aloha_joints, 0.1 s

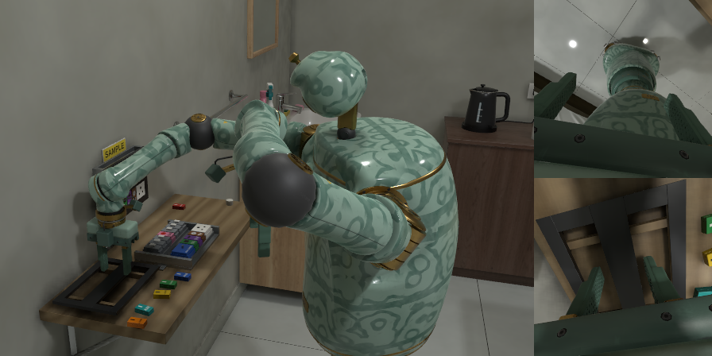R joints 105 27 -111 75 125 -88 5, 586 -182 895, 0 0 -100, -91 40 0, 51. L joints 134 38 -86 136 -87 106 -115, 279 122 1112, 0 0 -100, 0 -100 0, 110. Torso joints 286. Base. Camera 409 1041 1567, -14 -93 -35, -99 15 2
[2.340, 0.663, -1.509, 2.374, -1.515, 1.849, -2.016, 1.00, 1.824, 0.471, -1.930, 1.302, 2.181, -1.530, 0.087, 0.46, 0.286, 0.000, 0.000, 0.000]

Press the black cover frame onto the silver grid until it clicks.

[2.339, 0.663, -1.509, 2.374, -1.515, 1.849, -2.015, 1.00, 1.822, 0.473, -1.929, 1.301, 2.179, -1.529, 0.083, 0.46, 0.286, 0.000, 0.000, 0.000]
